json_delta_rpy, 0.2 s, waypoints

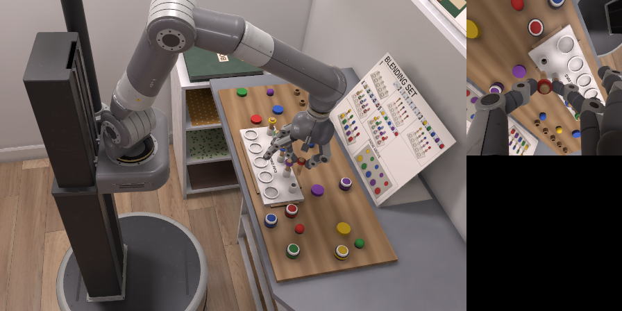R 541 -100 152, -4 2 -100, -86 50 4, 20, tips 0 -23 175, 30 94 176, 0 21 178, -30 94 176. Base. Camera 179 -943 1098, 13 67 -73, 99 -12 7

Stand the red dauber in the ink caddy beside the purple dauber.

{"arm": {"position": {"x": -9.1, "y": -14.4, "z": -10.1}, "rotation": {"roll": 0.0, "pitch": 0.2, "yaw": 0.0}, "grip": 0.04, "thumb": {"thumb_x": 0.0, "thumb_y": 11.1, "thumb_z": -4.2}, "index": {"index_x": 0.0, "index_y": -0.4, "index_z": 0.2}, "middle": {"middle_x": 0.0, "middle_y": -17.2, "middle_z": -6.5}, "ring": {"ring_x": 0.0, "ring_y": 0.1, "ring_z": -0.1}}}
